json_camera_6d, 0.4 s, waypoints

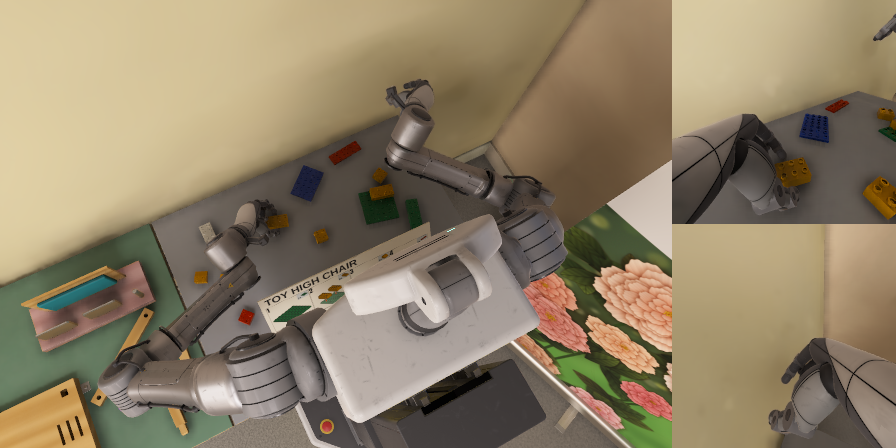R 165 -346 1324, -44 -28 85, 80 -55 23, 26, tips 14 21 134, 16 80 135, 7 47 80, -11 43 71. L -168 -9 1384, 50 17 85, 21 93 -30, 27, tips 14 -21 134, 17 -81 135, 7 -47 80, -11 -43 71. Base. Camera 1335, 4 -33 -94
{"right": {"position": [0.165, -0.346, 1.324], "rotation": [-0.408, -0.784, -0.468, 0.802, -0.553, 0.227], "gripper": 0.026, "thumb": [0.014, 0.021, 0.134], "index": [0.016, 0.080, 0.135], "middle": [0.007, 0.047, 0.080], "ring": [-0.011, 0.043, 0.071]}, "left": {"position": [-0.168, -0.009, 1.384], "rotation": [0.840, -0.331, -0.429, 0.210, 0.929, -0.304], "gripper": 0.027, "thumb": [0.014, -0.021, 0.134], "index": [0.017, -0.081, 0.135], "middle": [0.007, -0.047, 0.080], "ring": [-0.011, -0.043, 0.071]}, "base": [0.000, 0.000, 0.000]}

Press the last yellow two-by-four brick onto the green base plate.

{"right": {"position": [0.165, -0.346, 1.324], "rotation": [-0.408, -0.784, -0.468, 0.802, -0.553, 0.226], "gripper": 0.026, "thumb": [0.014, 0.021, 0.134], "index": [0.016, 0.080, 0.135], "middle": [0.007, 0.047, 0.080], "ring": [-0.011, 0.043, 0.071]}, "left": {"position": [-0.243, -0.033, 1.273], "rotation": [0.630, -0.647, -0.430, 0.615, 0.753, -0.232], "gripper": 0.028, "thumb": [0.014, -0.020, 0.134], "index": [0.017, -0.082, 0.135], "middle": [0.007, -0.047, 0.079], "ring": [-0.011, -0.044, 0.070]}, "base": [0.000, 0.000, 0.000]}
